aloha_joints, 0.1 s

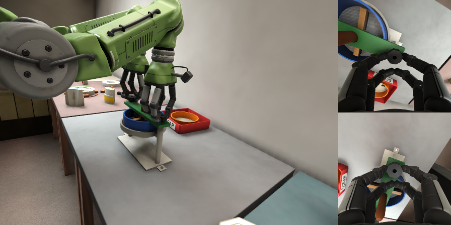R joints -17 -28 79 65 111 158 -75, 428 -91 166, -1 -1 -100, -92 -40 1, 26, tips 19 -21 147, 18 22 147, -18 5 142, -18 -7 142. L joints -16 -29 87 54 120 147 70, 443 97 168, 0 0 -100, -40 92 1, 26, tips 18 21 147, 18 -21 147, -18 -6 142, -18 6 142. Torso joints 806. Base. Camera 161 -502 355, 56 75 -34, 82 -56 11
[-0.272, -0.507, 1.526, 0.940, 2.097, 2.572, 1.214, 0.21, 0.018, 0.021, 0.147, 0.018, -0.021, 0.147, -0.018, -0.006, 0.142, -0.018, 0.006, 0.142, -0.304, -0.490, 1.383, 1.132, 1.933, 2.760, -1.308, 0.21, 0.019, -0.021, 0.147, 0.018, 0.022, 0.147, -0.018, 0.005, 0.142, -0.018, -0.007, 0.142, 0.806, 0.000, 0.000, 0.000]

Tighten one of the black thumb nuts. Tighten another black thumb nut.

[-0.290, -0.483, 1.516, 0.924, 2.116, 2.558, 0.759, 0.09, 0.018, 0.005, 0.141, 0.018, -0.001, 0.140, -0.018, 0.000, 0.139, -0.018, 0.000, 0.139, -0.303, -0.449, 1.371, 1.098, 1.965, 2.727, -0.791, 0.09, 0.019, -0.006, 0.141, 0.018, -0.001, 0.138, -0.018, -0.001, 0.139, -0.018, 0.000, 0.139, 0.807, 0.000, 0.000, 0.000]
